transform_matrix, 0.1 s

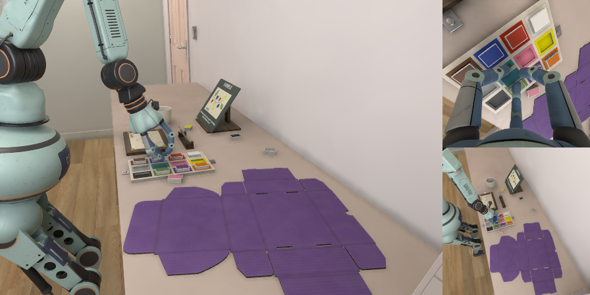R 352 -179 49, 40 0 -92, 45 -87 20, 22, tips 0 -22 146, 12 7 144, -19 11 146. Base. Camera 237 -1127 418, 28 89 -35, 96 -30 0
matrix: 0.798 0.455 0.396 0.352 0.496 -0.868 -0.004 -0.179 0.342 0.199 -0.918 0.049; gripper: 0.022; thumb: 0.000 -0.022 0.146; index: 0.012 0.007 0.144; middle: -0.019 0.011 0.146
base: 0.000 0.000 0.000

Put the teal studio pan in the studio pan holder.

matrix: 0.798 0.457 0.392 0.350 0.498 -0.867 -0.003 -0.178 0.339 0.198 -0.920 0.043; gripper: 0.007; thumb: 0.000 -0.018 0.144; middle: -0.015 0.006 0.144
